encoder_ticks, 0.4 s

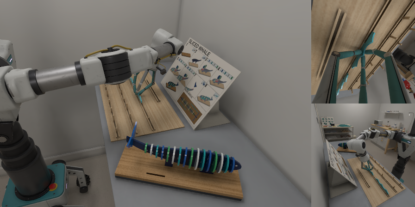R joints 108 5 -107 46 -58 103 40, 595 41 885, -41 0 -91, -91 0 41, 11, tips 0 -12 199, 9 6 199, -10 6 200. Torso joints 227. Base. Camera 386 -779 1429, 29 76 -59, 95 -32 5
3274,2108,833,2573,1390,3223,2501,11,0,-12,199,9,6,199,-10,6,200,227,0,0,2048

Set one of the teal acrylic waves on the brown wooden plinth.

3275,2109,833,2574,1390,3223,2501,0,0,-3,197,3,2,196,-2,1,197,227,0,0,2048
